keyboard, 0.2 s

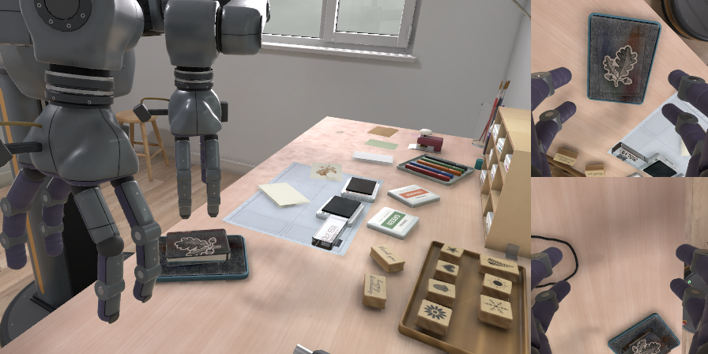R -189 269 355, -8 99 -15, -87 1 50, 127, tips 22 -73 176, 22 73 176, -22 73 176, -22 -72 176. L -105 298 629, 0 100 0, -22 0 98, 108, tips 22 64 176, 22 -64 176, -22 -64 176, -22 64 176. Camera 442, 2 39 92, 100 -5 0

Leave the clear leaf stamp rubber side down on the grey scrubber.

esc
